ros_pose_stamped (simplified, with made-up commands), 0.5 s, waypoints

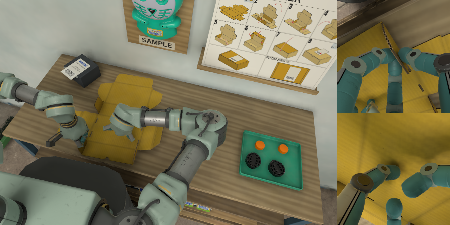R 451 -21 17, 29 26 -92, -95 16 -26, 9, tips 0 1 145, 16 10 108, -16 10 108. L 344 102 56, 0 0 -100, -2 100 0, 2, tips 0 15 145, 7 -2 147, -5 0 147. Base. Camera 13 -274 884, 54 7 -84, 19 -98 4
right_pose: {position: {x: 0.4510, y: -0.0209, z: 0.0170}, orientation: {x: -0.647, y: 0.736, z: 0.000, w: 0.199}}
right_gripper: {position: 0.0095}
right_thumb: {thumb_x: 0.0000, thumb_y: 0.0007, thumb_z: 0.1452}
right_index: {index_x: 0.0160, index_y: 0.0096, index_z: 0.1078}
right_middle: {middle_x: -0.0160, middle_y: 0.0097, middle_z: 0.1085}
left_pose: {position: {x: 0.3440, y: 0.1020, z: 0.0563}, orientation: {x: -0.009, y: 1.000, z: -0.002, w: 0.002}}
left_gripper: {position: 0.0017}
left_thumb: {thumb_x: 0.0000, thumb_y: 0.0151, thumb_z: 0.1454}
left_index: {index_x: 0.0067, index_y: -0.0018, index_z: 0.1467}
left_middle: {middle_x: -0.0045, middle_y: -0.0004, middle_z: 0.1466}
base: {forward: 0.0000, left: 0.0000, turn_left: 0.000}

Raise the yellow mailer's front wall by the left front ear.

right_pose: {position: {x: 0.4497, y: -0.0226, z: -0.0021}, orientation: {x: -0.646, y: 0.740, z: 0.002, w: 0.187}}
right_gripper: {position: 0.0201}
right_thumb: {thumb_x: 0.0000, thumb_y: -0.0165, thumb_z: 0.1536}
right_index: {index_x: 0.0163, index_y: 0.0098, index_z: 0.1084}
right_middle: {middle_x: -0.0166, middle_y: 0.0093, middle_z: 0.1091}
left_pose: {position: {x: 0.3761, y: 0.0981, z: 0.0581}, orientation: {x: -0.008, y: 0.999, z: -0.002, w: -0.052}}
left_gripper: {position: 0.0392}
left_thumb: {thumb_x: 0.0000, thumb_y: -0.0119, thumb_z: 0.1274}
left_index: {index_x: -0.0303, index_y: 0.0172, index_z: 0.1107}
left_middle: {middle_x: 0.0315, middle_y: 0.0186, middle_z: 0.1096}
base: {forward: 0.0003, left: -0.0007, turn_left: 0.000}
